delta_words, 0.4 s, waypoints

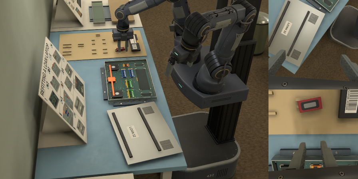R -53 1064 1782, 0 100 -1, 98 0 21, 29. L 183 793 1188, -18 96 22, 78 0 63, 110. Base. Camera 1907, 1 60 80, 100 -1 0

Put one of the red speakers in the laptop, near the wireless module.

R left 14 up 7 away 76 ccw 5 open 29 L right 0 tipaway 0 B500500500
